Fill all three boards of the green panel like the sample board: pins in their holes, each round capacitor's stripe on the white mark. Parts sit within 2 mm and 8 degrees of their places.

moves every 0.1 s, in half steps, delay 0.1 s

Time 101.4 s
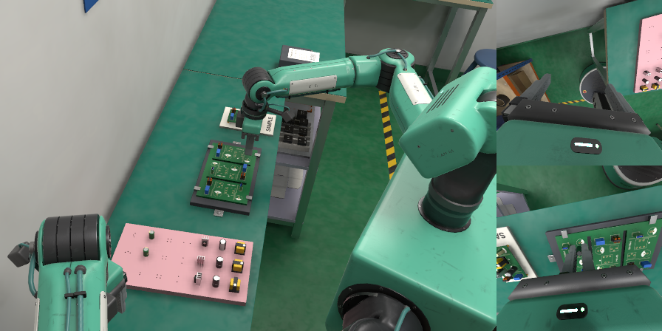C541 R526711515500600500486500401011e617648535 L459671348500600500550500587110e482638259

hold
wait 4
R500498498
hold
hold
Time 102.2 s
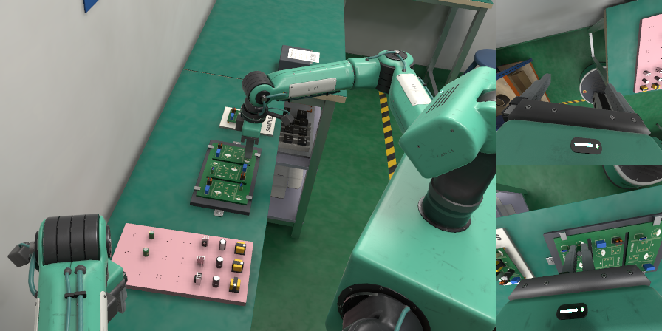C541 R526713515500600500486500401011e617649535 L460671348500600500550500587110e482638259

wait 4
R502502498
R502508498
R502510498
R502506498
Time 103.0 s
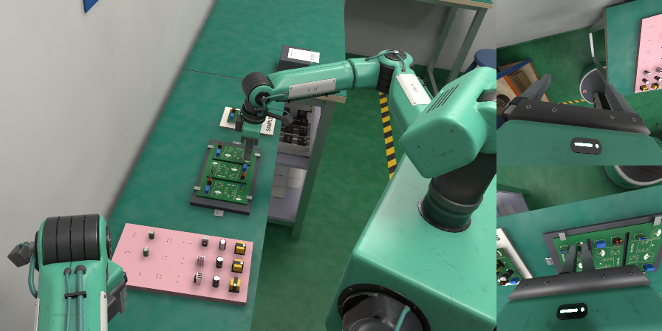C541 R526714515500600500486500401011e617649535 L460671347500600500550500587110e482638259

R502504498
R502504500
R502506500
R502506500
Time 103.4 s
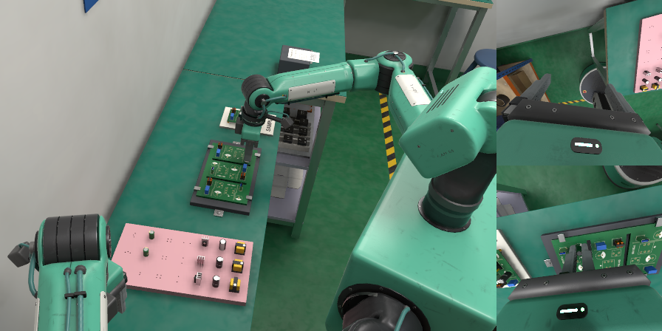C541 R526716515500600500486500401011e616650535 L460671347500600500550500587110e482638259

R502504498
hold
hold
hold
R502500500500500500510
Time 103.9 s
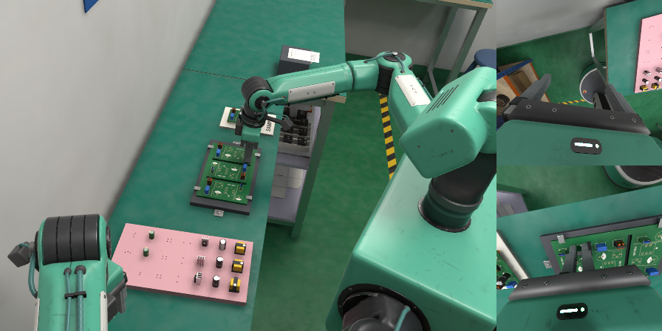C541 R526717515500600501486500401011e616650535 L460671347500600500550500587110e482638259

R502500500500500500508
hold
hold
R502490500
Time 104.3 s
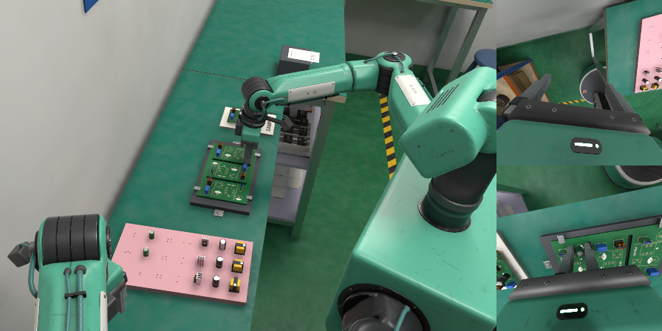C541 R526717515500600500486500401021e616650535 L459671348500600500550500587110e482638259

R502478500
R500464496
R496454492
R486460476
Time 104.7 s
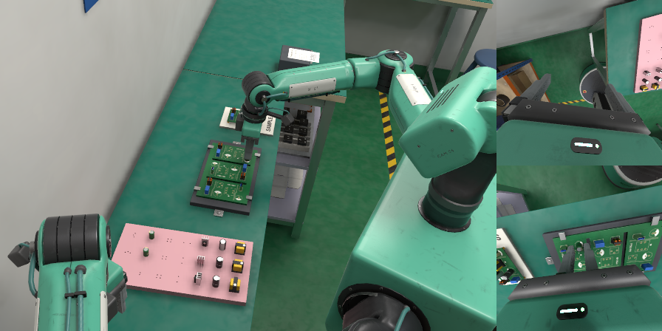C541 R526712514500600500486500401019e617649535 L460671348500600500550500587110e482638259

R469478450e452490499
R453494427500498498507e426494495
R439500407e408494487
R432500395
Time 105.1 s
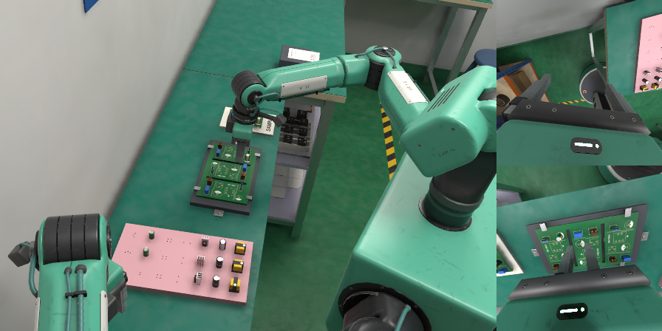C541 R518708503500600501487501401026e607647534 L460671348500600500550500587110e482637259

R430498391
R430498391500498502500
R430498393
R432498393
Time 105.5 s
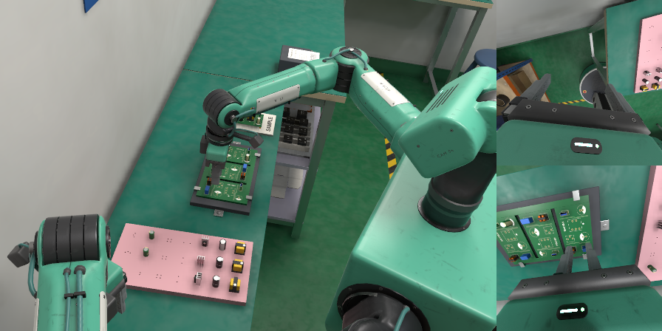C541 R502708480500600501487501401026e584647529 L459671347500600500550500587110e482638259

R432498393e393502444
R430498393498498500500e395498436
R430498395
R432500395
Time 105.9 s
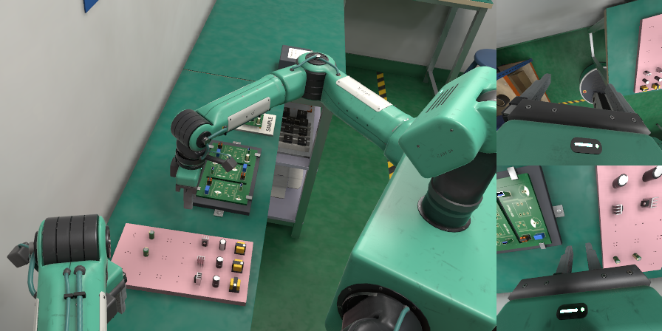C541 R487708457501600501488501401026e561647517 L459671347500600500550500587110e482637259

R432500395500498502500
R436498399
R443500411
R457506433
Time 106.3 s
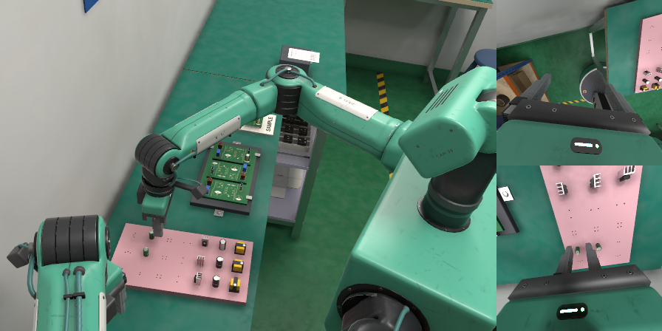C541 R472708434501600501489501401026e542648499 L459671347500600500550500587110e482637259

R477512462
R492510486
R498504498
hold
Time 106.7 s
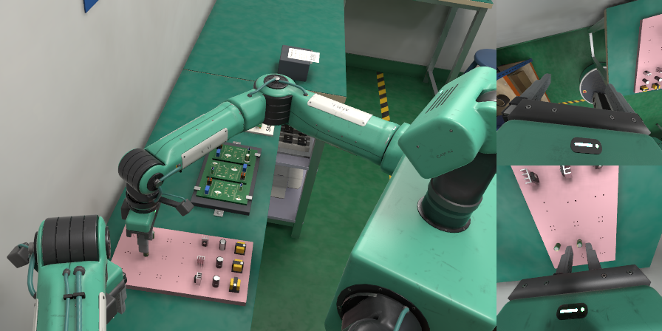C541 R467710427500600501489501401026e535650490 L459671347500600501550500587110e482637259

hold
hold
hold
R504498502
R504498504
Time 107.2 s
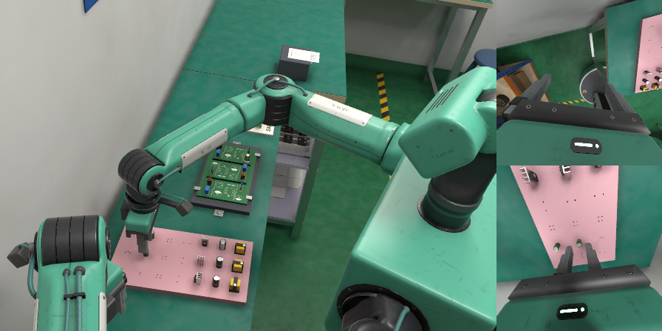C541 R467711427500600501489501401026e535650490 L459671347500600501550500587110e482637259

hold
hold
R504498500
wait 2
R502508500500498500500
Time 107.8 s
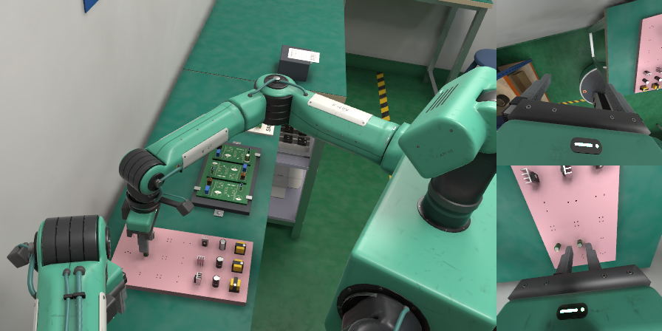C541 R467711427500600501489501401026e535650490 L459671347500600501550500587110e482637259

R502518500
R502526500500498500500
R502528500
R504522500
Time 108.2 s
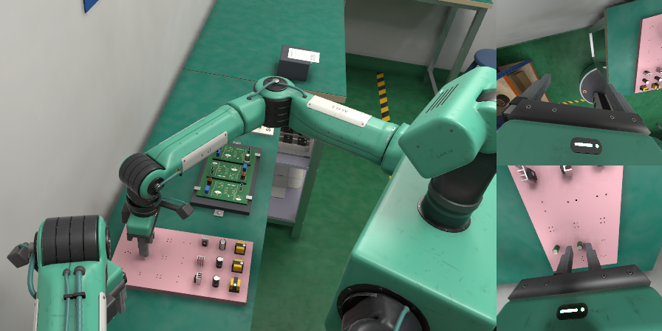C541 R467714427500600501490501400026e535652490 L459671347500600501550500587110e482637259

R504514500
hold
R502500502
R502498502500500500474
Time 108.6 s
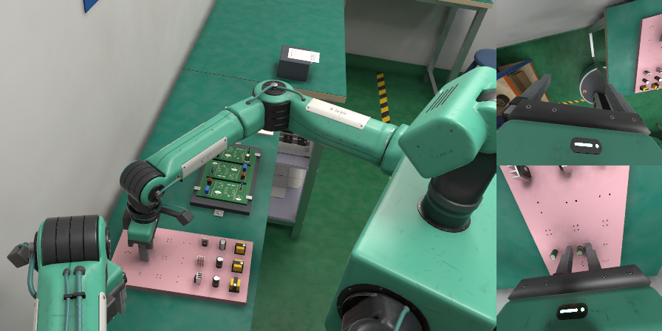C541 R467718427500600501490501400026e535654490 L459671347500600501550500587110e482637259

hold
R502498500
hold
hold
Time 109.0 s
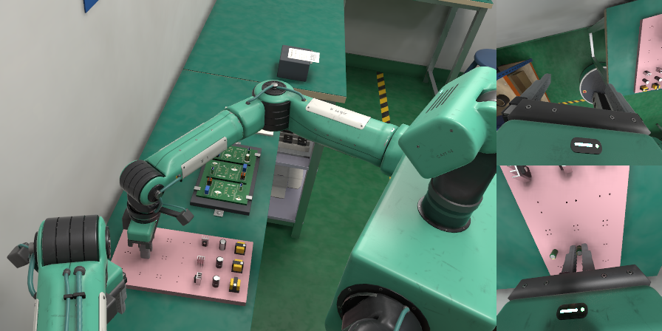C541 R467718427500600501490501400011e535654490 L459671347500600501550500587110e482637259

hold
R502484500
R502466502
R504448504
R506442508
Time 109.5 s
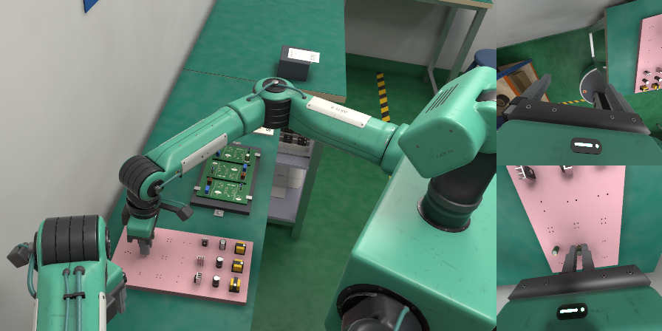C541 R467714427500600501490501400011e535652490 L459671347500600501550500587110e482637259

R517458532
R529480560
R543496591
R552498613500502500500
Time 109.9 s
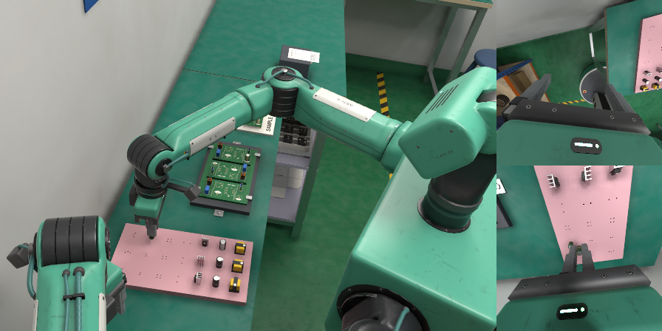C541 R471706436500600501490501400011e539648496 L459671347500600501550500587110e482637259

R558498625
R558498623
R558500621500502498500e587496569
R558500625e591494561
